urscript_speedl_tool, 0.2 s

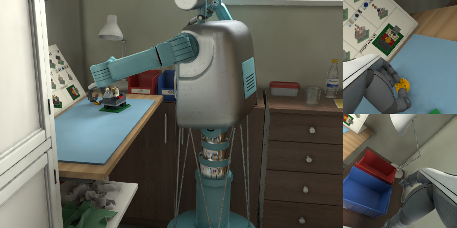R 134 273 2336, 0 100 0, -90 0 43, 96, tips 15 -12 123, 21 106 124, 4 106 125. L -352 547 1934, 0 100 0, 93 0 -37, 7, tips 17 -31 106, 18 -63 107, 6 -43 74. Base. Camera 557, 0 29 96, 100 0 0

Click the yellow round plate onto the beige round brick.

speedl(in_tool([0.000, 0.000, 0.000, 0.00, 0.00, 0.00]), a=5) # right
rq_move(0) # right
set_thumb([0.000, 0.000, 0.000]) # right
set_index([0.000, 0.000, 0.000]) # right
set_middle([0.000, 0.000, 0.000]) # right
speedl(in_tool([0.000, 0.000, 0.000, 0.00, 0.00, 0.00]), a=5) # left
rq_move(255) # left
set_thumb([0.005, -0.018, -0.007]) # left
set_index([0.005, 0.010, -0.005]) # left
set_middle([0.000, 0.000, -0.010]) # left
set_base([0.000, 0.000, 0.00])
